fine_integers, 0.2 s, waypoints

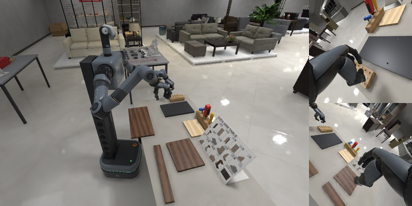R 494 -339 1255, 1 1 -100, 82 58 1, 41, tips 17 18 123, 26 76 124, 6 75 124, -15 76 121. L 563 412 894, -1 -1 -100, -96 26 1, 6, tips 18 -29 107, 25 -60 108, 6 -44 75, -13 -40 66. Base. Camera 527 -1222 1799, -8 83 -56, 100 8 -1
49370,-33905,125505,14464,27865,130,4143,1661,1767,12335,2618,7580,12431,560,7539,12408,-1519,7612,12122,56321,41226,89402,18983,-24856,-66,589,1756,-2939,10746,2514,-5998,10844,560,-4358,7496,-1312,-4021,6590,0,0,0

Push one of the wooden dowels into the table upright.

49378,-33923,125490,14466,27873,132,4157,1664,1749,12336,2571,7587,12428,560,7542,12404,-1556,7611,12119,57357,42282,84558,19621,-24470,-98,565,1716,-3034,10748,2521,-6116,10892,560,-4351,7525,-1312,-4022,6677,7,0,-3
